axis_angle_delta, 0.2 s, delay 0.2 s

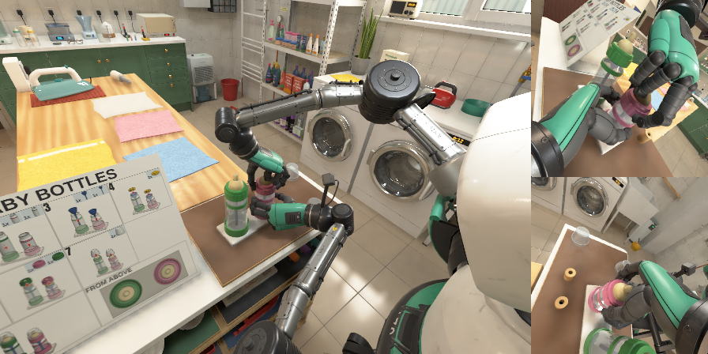R 504 -195 987, 1 0 -100, -58 -82 -1, 50, tips 14 14 124, 24 79 125, 6 79 125, -10 42 56, -22 42 51. L 497 -194 939, 85 -39 -34, -42 -91 1, 52, tips 16 -16 124, 24 -82 125, 6 -82 125, -10 -43 56, -22 -42 51. Base. Camera 198 234 1420, 46 -64 -61, -78 -62 6

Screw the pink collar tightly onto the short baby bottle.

right position: 0.0 0.1 0.0; rotation: 0.42 0.24 -0.87 1.2; gripper: 4.5; thumb: 0.1 0.1 0.0; index: 0.0 0.0 0.0; middle: 0.0 0.0 0.0; ring: 0.0 0.0 0.0; little: 0.1 -0.1 0.1
left position: 0.0 0.0 0.0; gripper: 3.6; thumb: 0.2 -2.3 -0.4; index: -0.2 1.2 -0.1; middle: 0.0 1.2 -0.2; ring: 0.0 0.0 0.0; little: 0.0 0.0 0.0
base: 0.0 0.0 0.0
